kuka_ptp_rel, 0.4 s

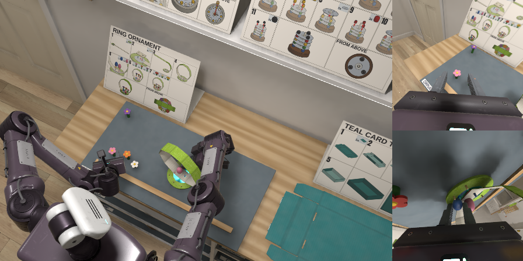R joints 75 -5 -128 19 -46 73 40, 564 11 839, -37 61 -69, -93 -25 27, 24. L joints 85 50 -139 132 47 -106 -84, 422 257 939, 63 52 -57, 64 -77 0, 50. Torso joints 756. Base. Camera -43 -370 2398, 43 23 -87, 46 -89 -1

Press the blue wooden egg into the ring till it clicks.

R: PTP_REL {A1 2.42, A2 1.49, A3 0.91, A4 2.30, A5 -2.79, A6 -0.01, A7 -1.70}
R: GRIP(19.0)
L: PTP_REL {A1 0.04, A2 -0.02, A3 -0.04, A4 0.03, A5 -0.03, A6 -0.02, A7 0.06}
